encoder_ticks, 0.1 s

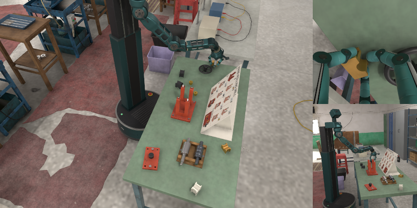R joints -43 36 63 18 -60 159, 467 425 18, -4 6 -100, -47 -88 -3, 30, tips 0 -26 152, 11 6 147, -27 16 153. Torso joints 662. Base. Camera 1218 -929 1233, -48 45 -75, 70 71 -2
1561,2461,2762,2255,1365,3856,30,0,-26,152,11,6,147,-27,16,153,662,0,0,2048

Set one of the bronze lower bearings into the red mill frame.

1539,2473,2762,2209,1341,3838,12,0,-15,148,11,6,147,-10,5,146,662,0,0,2048
